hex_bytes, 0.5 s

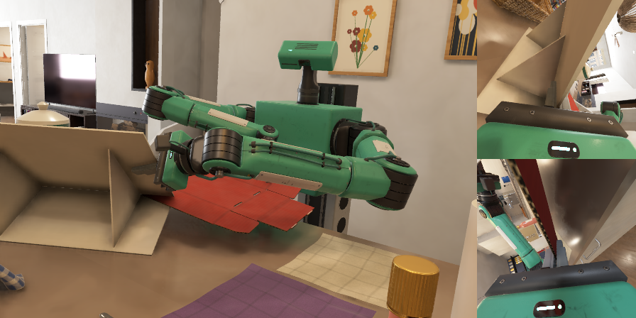R 101 272 1060, 1 41 -91, 13 90 41, 3. L -198 196 815, -84 30 45, 6 -78 62, 3. Base. Camera 1286, 1 20 98, 100 -6 0

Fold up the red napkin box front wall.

800800800800800800FF58127FC8037F27F6811FFF800800800
